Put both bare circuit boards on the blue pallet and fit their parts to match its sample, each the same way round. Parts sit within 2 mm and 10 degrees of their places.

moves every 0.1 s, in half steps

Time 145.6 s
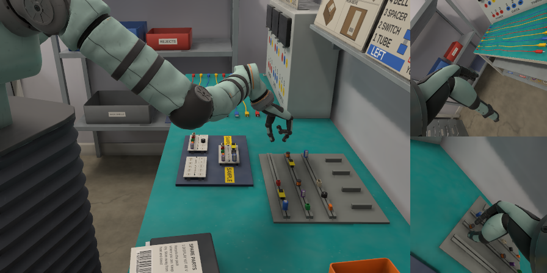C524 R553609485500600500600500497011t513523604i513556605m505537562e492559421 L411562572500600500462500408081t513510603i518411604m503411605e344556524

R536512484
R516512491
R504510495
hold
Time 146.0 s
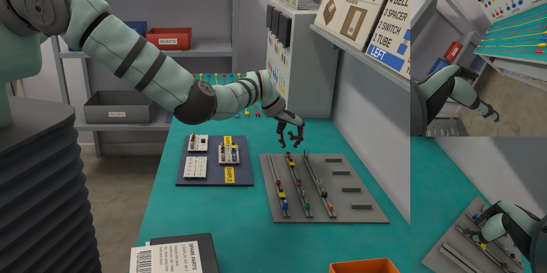C524 R559612483500600500600500497011t513523604i513556605m505537562e494557422 L411562572500600500462500408081t513510603i518411604m503411605e344556524

hold
hold
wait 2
R496496500
hold
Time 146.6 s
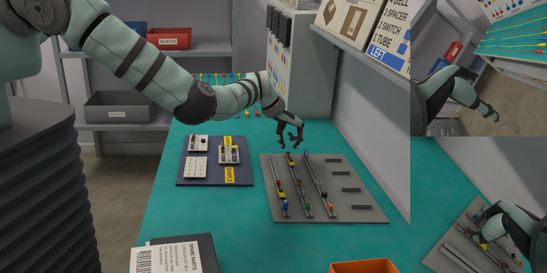C524 R559612483500600500600500497011t513523604i513556605m505537562e494557422 L411562572500600500462500408081t513510603i518411604m503411605e344556524

hold
R496496499
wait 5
R496504499
R496512499
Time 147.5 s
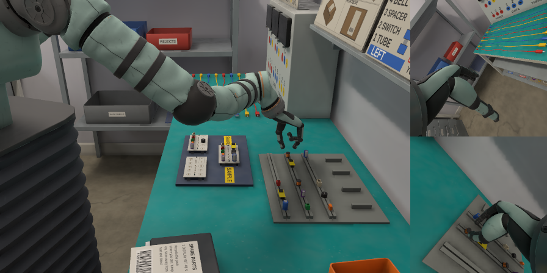C524 R558613483500600500600500497011t513523604i513556605m505537562e493558422 L411562572500600500462500408081t513510603i518411604m503411605e344556524

R496516499
R496518499
R496516499
R498510499
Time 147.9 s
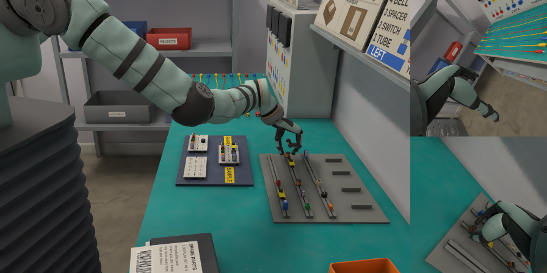C524 R558618483500600500600500497011t513523604i513556605m505537562e492559423 L411562572500600500462500408081t513510603i518411604m503411605e344556524

R498502499
hold
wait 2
Rt500505500i500495500
hold
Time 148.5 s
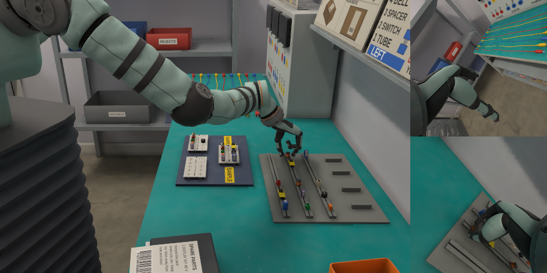C524 R558619483500600500600500497010t513523605i513555605m505537562e492559423 L411562572500600500462500408081t513510603i518411604m503411605e344556524

Rt500505500i500495500
Rt500505500i500495500
Rt500504500i501495500
Rt500505500i500499500
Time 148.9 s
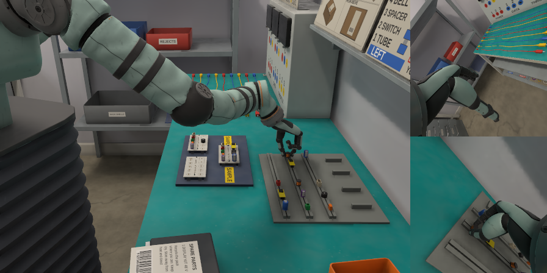C524 R558619483500600500600500497002t513529605i513550606m505537562e492559423 L411562572500600500462500408081t513510603i518411604m503411605e344556524

Rt500501499i500497499
Rm500500499
R498492499
R498484499m500500498
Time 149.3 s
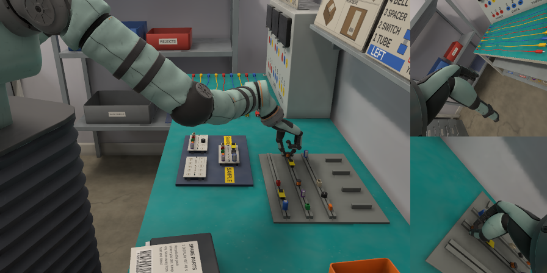C524 R558618483500600500600500497002t513528604i513550606m505537562e492559423 L411562572500600500462500408081t513510603i518411604m503411605e344556524

R496472499i500498499e509490493
R494458500
R480456503
R460462510
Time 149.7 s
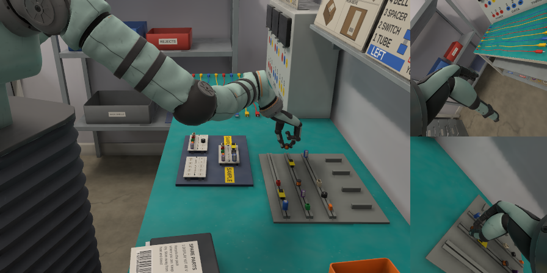C524 R556611484500600500600500497002t513528604i513549605m505537560e494557420 L411562572500600500462500408081t513510603i518411604m503411605e344556524

R435472520
R411484526
R401492531
R394496532e461538513
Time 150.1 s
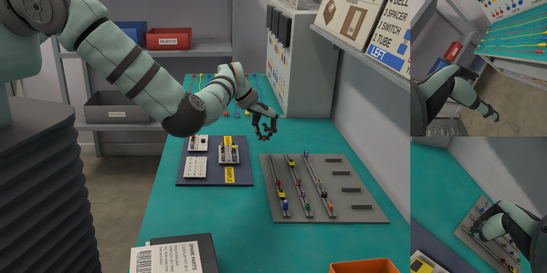C524 R539608489501600500600499497002t513528604i513549605m505537560e487564419 L411562572500600500462500408081t513510603i518411604m503411605e344556524

R391496533e456538520
R393498534e450538526
R395498533e448536529
R401498531e446534531
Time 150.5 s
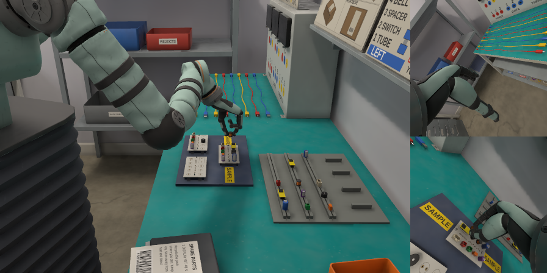C524 R515608496501600500600499497002t513528604i513549605m505537560e476572423 L411562572500600500462500408081t513510603i518411604m503411605e344556524

R413502527e448528529
R427506523e458520525
R447514516e472512517
R467524509e486506510
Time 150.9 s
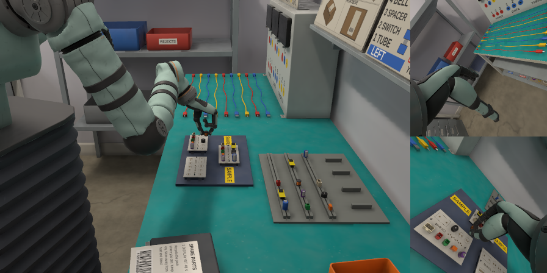C524 R499610501501600500600499497002t513528604i513549605m505537560e467577428 L411562572500600500462500408081t513510603i518411604m503411605e344556524

R484524502e497502503
R494520500e502500501
R499512497
hold
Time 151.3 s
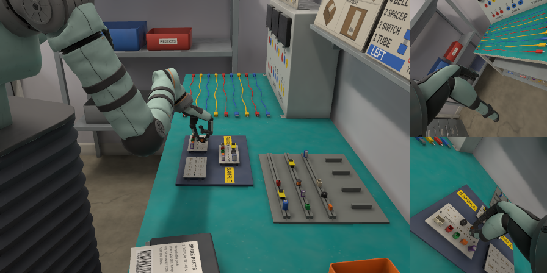C524 R497615502500600500600500497002t513528604i513549605m505537560e466578427 L411562572500600500462500408081t513510603i518411604m503411605e344556524

hold
hold
hold
hold
hold
R500496500
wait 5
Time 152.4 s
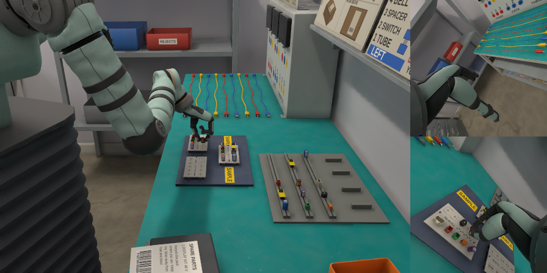C524 R498615502500600500600500497002t513528604i513549605m505537560e467578427 L411562572500600500462500408081t513510603i518411604m503411605e344556524

R498502499499500497500
R498504499500500496500
R498502499
R498502499
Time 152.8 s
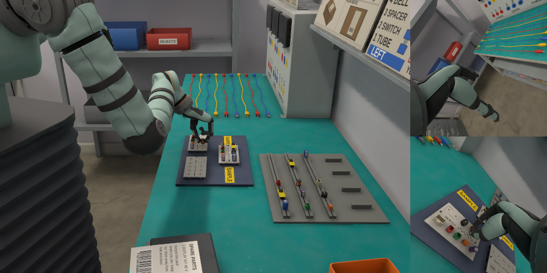C524 R498616502502600500600498497002t513528604i513549605m505537560e467578427 L411562572500600500462500408081t513510603i518411604m503411605e344556524

R498502499
R498502499
R498502499
R499502497
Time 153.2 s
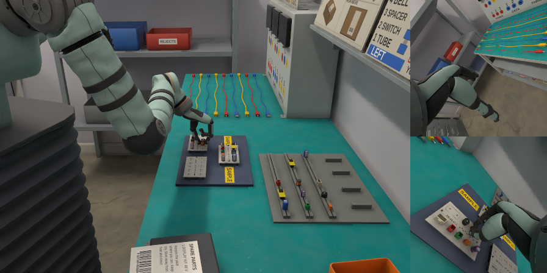C524 R498617502502600500600498497002t513528604i513549605m505537560e467577427 L411562572500600500462500408081t513510603i518411604m503411605e344556524

hold
hold
hold
Rt500501500i500499500
Rt501500500i500499500
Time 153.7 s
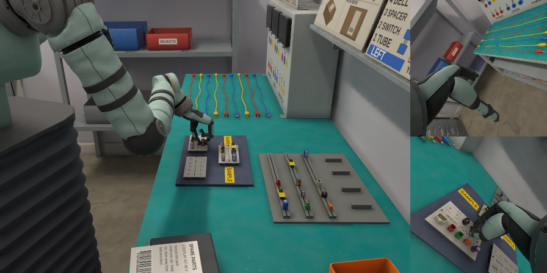C524 R498618502502600500600498497003t513528604i513549605m505537560e467577427 L411562572500600500462500408081t513510603i518411604m503411605e344556524

Rt500499500i500501500
Rt500498500i500502500
Rt500497500i500503500
Rt500497500i500504500
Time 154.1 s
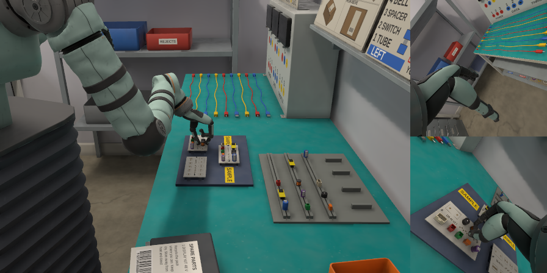C524 R498618502502600500600498497006t513525604i513551605m505537560e467577427 L411562572500600500462500408081t513510603i518411604m503411605e344556524

Rt500497500i499505500m500500501
hold
hold
Rt500499500m500500501
R498492499i500501500
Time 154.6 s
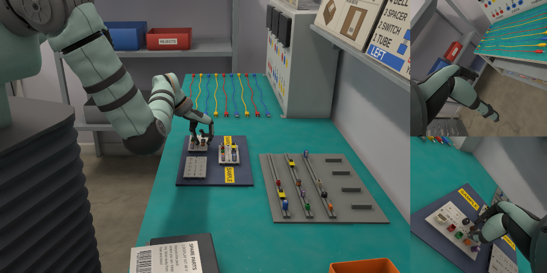C524 R498618502502600500600498497010t513523604i513555605m505537562e467577427 L411562572500600500462500408081t513510603i518411604m503411605e344556524

R498482499
R501470498
R508460497
R524462492e515492501
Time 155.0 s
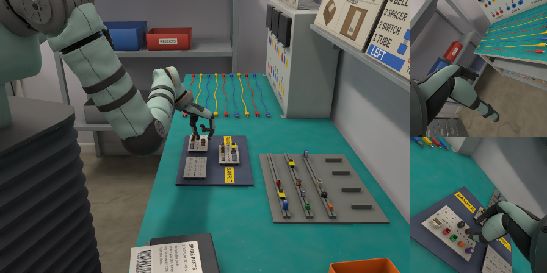C524 R498613502502600500600498497011t513523604i513556605m505537562e466578428 L411562572500600500462500408081t513510603i518411604m503411605e344556524

R551470485e534484494
R575480477e548476486
R594492472e557468479
R606496470e562460479
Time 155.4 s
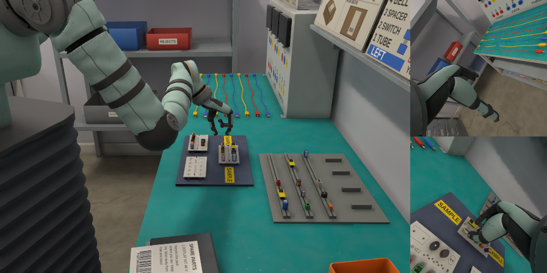C524 R515608497502600500600498497011t513523604i513556605m505537562e476573424 L411562572500600500462500408081t513510603i518411604m503411605e344556524

R608496469500500500500e558458482
R606496468501500503500e554458487
R606494470e549458491
R604494469e543458499
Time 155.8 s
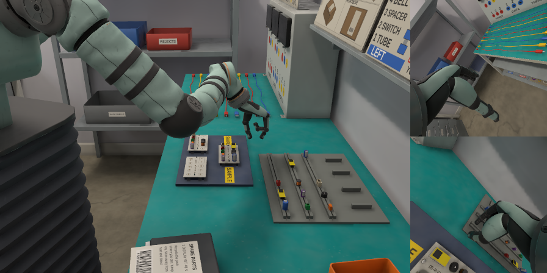C524 R536608492500600500600500497011t513523604i513556605m505537562e488563421 L411562572500600500462500408081t513510603i518411604m503411605e344556524

R604494469e538458506
R597496471e534460513
R585496475
R571498478
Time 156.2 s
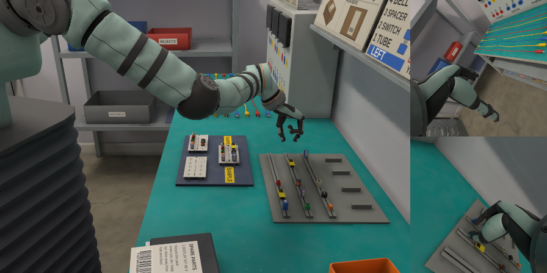C524 R561608485500600500600500497011t513523604i513556605m505537562e496554424 L411562572500600500462500408081t513510603i518411604m503411605e344556524

R555504485500500500500
R537508488
R517512494
R506508496
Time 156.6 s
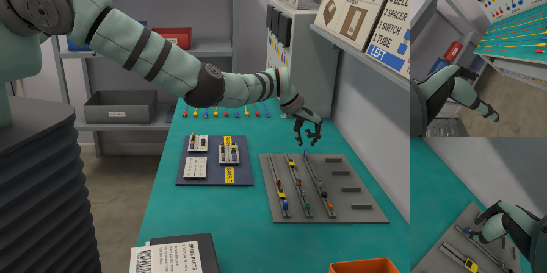C524 R571610483499600500600501497011t513523604i513556605m505537562e498551429 L411562572500600500462500408081t513510603i518411604m503411605e344556524

hold
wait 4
R496496500
hold
hold
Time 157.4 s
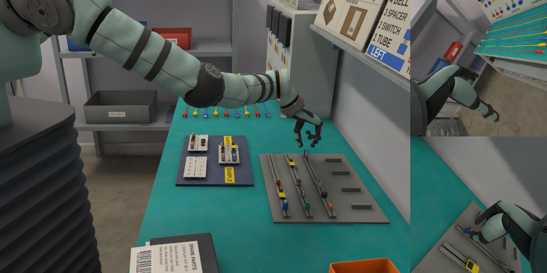C524 R571611483500600500600500497011t513523604i513556605m505537562e498551429 L411562572500600500462500408081t513510603i518411604m503411605e344556524

hold
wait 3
R496504499
R496512499
R496518499
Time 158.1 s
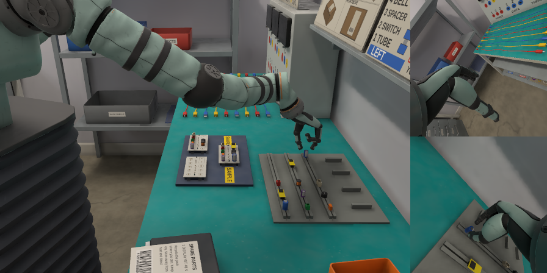C524 R571614483500600500600500497011t513523604i513556605m505537562e497552430 L411562572500600500462500408081t513510603i518411604m503411605e344556524

R498518499
R496516499
R496510499
R498502499
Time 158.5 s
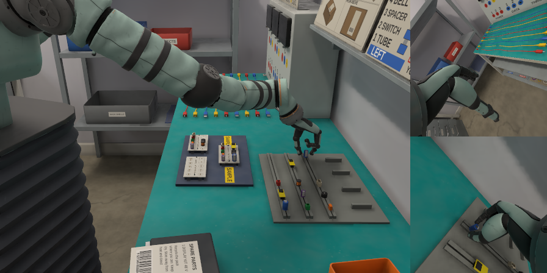C524 R571618483500600500600500497011t513523604i513556605m505537562e497552432 L411562572500600500462500408081t513510603i518411604m503411605e344556524

hold
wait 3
Rt500505500i500495500
hold
Rt500505500i500494500
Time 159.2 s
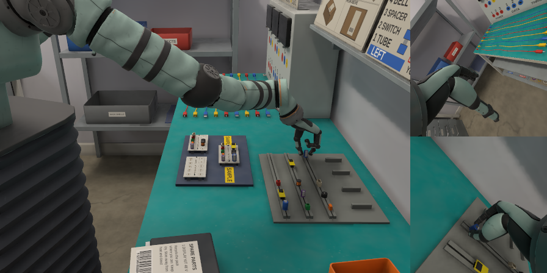C524 R571618483500600500600500497005t513526604i513552606m505537562e497552432 L411562572500600500462500408081t513510603i518411604m503411605e344556524

Rt500504500i501494500
Rt500504500i501494500
Rt500501499i500498499
R496492499m500500499
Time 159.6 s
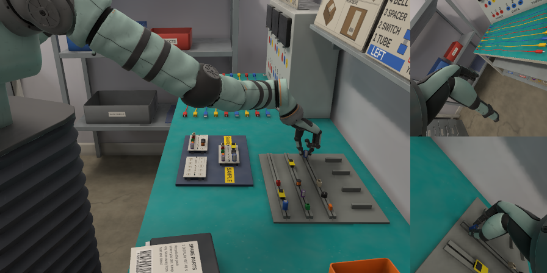C524 R571618483500600500600500497003t513527605i513549606m505537562e497552432 L411562572500600500462500408081t513510603i518411604m503411605e344556524

R496484499
R496472499
R494460500
R478456500
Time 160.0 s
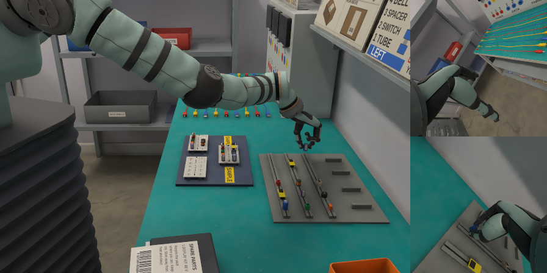C524 R571613483500600500600500497004t513527604i513550605m505537561e497552429 L411562572500600500462500408081t513510603i518411604m503411605e344556524

R457460505
R434472511
R410484517e482526469
R396492520
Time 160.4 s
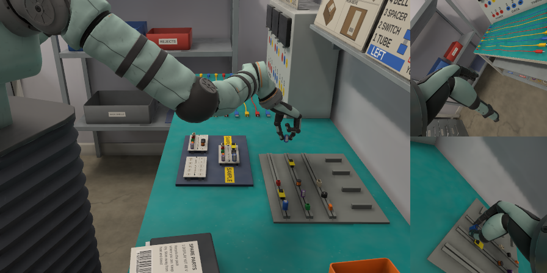C524 R557607485500600500600500497004t513527604i513550605m505537561e495556421 L411562572500600500462500408081t513510603i518411604m503411605e344556524

R391496521
R389498522
R387498521
R389498522e455540506
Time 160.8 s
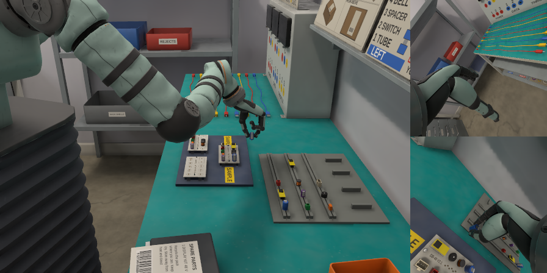C524 R530606490501600500600499497004t513527604i513550605m505537561e486565418 L411562572500600500462500408081t513510603i518411604m503411605e344556524

R389500522e453538512
R391500521e446540518
R398498521e443538521
R410502517e447530521
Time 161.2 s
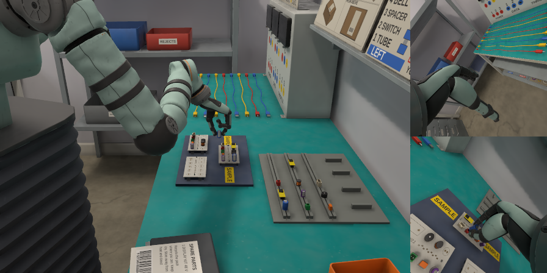C524 R507607494500600500600500497004t513527604i513550605m505537561e474574421 L411562572500600500462500408081t513510603i518411604m503411605e344556524

R424508514e456524515
R445514509e470516510
R468522505
R487526501
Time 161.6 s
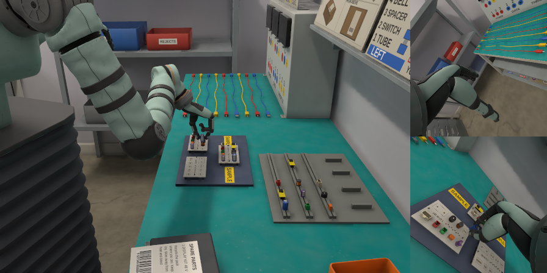C524 R497611496500600500600500497004t513527604i513550605m505537561e467578422 L411562572500600500462500408081t513510603i518411604m503411605e344556524

R496520500
R498510499
R498502499
hold
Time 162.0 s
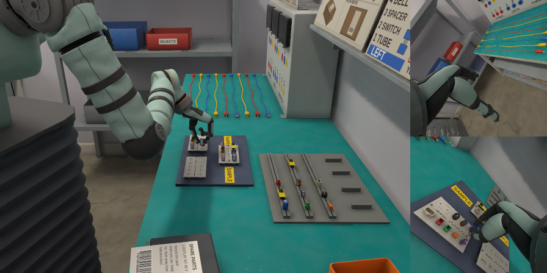C524 R497614496500600500600500497004t513527604i513550605m505537561e467578422 L411562572500600500462500408081t513510603i518411604m503411605e344556524

hold
hold
hold
hold
R501498498
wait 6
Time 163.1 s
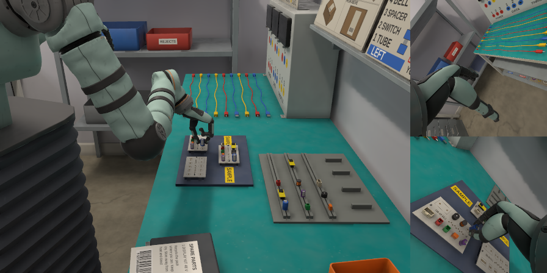C524 R497614496500600500600500497004t513527604i513550605m505537561e467577422 L411562572500600500462500408081t513510603i518411604m503411605e344556524

R498498499501500498500
R498502499499500497500
R498502499
R498500499
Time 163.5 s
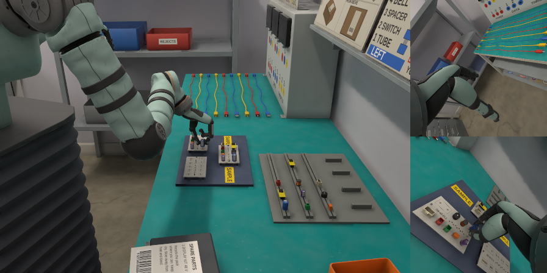C524 R497615496501600499600499497004t513527604i513550605m505537561e467577422 L411562572500600500462500408081t513510603i518411604m503411605e344556524

R496500499
R496502499
R498504499
hold
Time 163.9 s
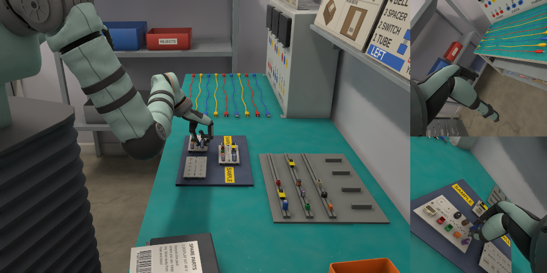C524 R497616496501600499600499497004t513527604i513549605m505537561e467577422 L411562572500600500462500408081t513510603i518411604m503411605e344556524

R498500499
hold
hold
hold
R499498497
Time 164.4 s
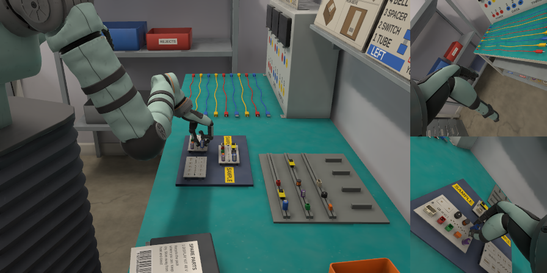C524 R497616496501600499600499497004t513527604i513549605m505537561e467577422 L411562572500600500462500408081t513510603i518411604m503411605e344556524

hold
hold
hold
R498494499
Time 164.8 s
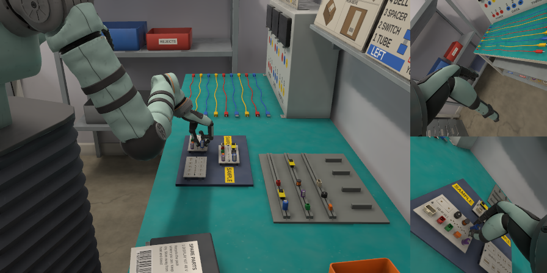C524 R497616496501600499600499497004t513527604i513549605m505537561e468577422 L411562572500600500462500408081t513510603i518411604m503411605e344556524

R498490499
R498488499
R498488499
hold
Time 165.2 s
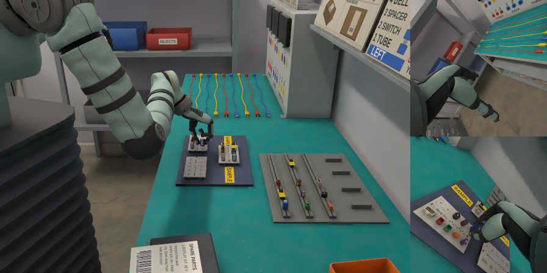C524 R497615496501600499600499497004t513527604i513549605m505537561e467578422 L411562572500600500462500408081t513510603i518411604m503411605e344556524

hold
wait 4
R498500499500500496500
R498502499501498492500
R498502499
